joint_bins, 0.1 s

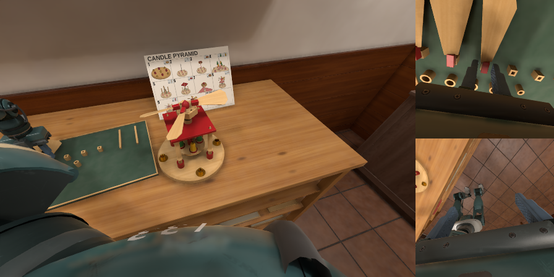R joints -16 142 43 83 -40 107 -152, 387 -286 535, 0 0 -100, 0 -100 0, 110. L joints 68 85 -110 40 -57 67 -8, 228 755 44, -5 -5 -100, 70 -71 0, 26. Torso joints 444. Base. Head 23 46. Camera 104 31 553, 64 27 -72, 39 -92 0

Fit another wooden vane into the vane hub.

128 128 128 128 128 128 128 255 128 128 128 128 128 128 128 18 128 128 128 128 128 128
